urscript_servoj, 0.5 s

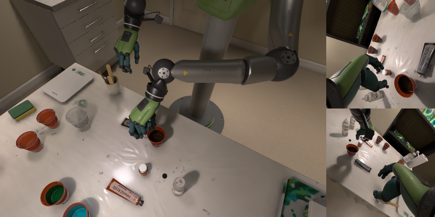R joints 50 22 -54 104 34 -82 37, 553 -15 216, -1 2 -100, 92 40 0, 46, tips 15 17 124, 24 78 125, 6 78 125, -10 40 66, -21 39 59. L joints 61 35 -70 81 32 -67 33, 678 235 155, 3 31 -95, -99 17 2, 32, tips 15 -23 125, 24 -71 125, 6 -71 125, -10 -40 66, -21 -39 59. Camera 828 503 699, -38 -45 -81, -76 65 0
servoj([0.8654, 0.3879, -0.9457, 1.8134, 0.5953, -1.4356, 0.6432]) # right
rq_move(133) # right
set_thumb([0.015, 0.017, 0.124]) # right
set_index([0.024, 0.078, 0.125]) # right
set_middle([0.006, 0.078, 0.125]) # right
set_ring([-0.010, 0.040, 0.066]) # right
set_little([-0.021, 0.039, 0.059]) # right
servoj([1.0675, 0.6159, -1.2225, 1.4110, 0.5651, -1.1771, 0.5809]) # left
rq_move(169) # left
set_thumb([0.015, -0.023, 0.125]) # left
set_index([0.024, -0.071, 0.125]) # left
set_middle([0.006, -0.071, 0.125]) # left
set_ring([-0.010, -0.040, 0.066]) # left
set_little([-0.021, -0.039, 0.059]) # left

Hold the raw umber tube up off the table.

servoj([0.8710, 0.1526, -1.0239, 1.4009, 0.4850, -1.1979, 0.6072]) # right
set_index([0.024, 0.077, 0.125]) # right
set_middle([0.007, 0.078, 0.125]) # right
set_little([-0.021, 0.039, 0.060]) # right
servoj([1.0610, 0.8396, -1.1316, 1.3077, 1.0255, -0.9060, 0.0743]) # left
rq_move(164) # left
set_thumb([0.015, -0.022, 0.124]) # left
set_index([0.024, -0.070, 0.125]) # left
set_middle([0.006, -0.072, 0.125]) # left
set_little([-0.021, -0.039, 0.060]) # left
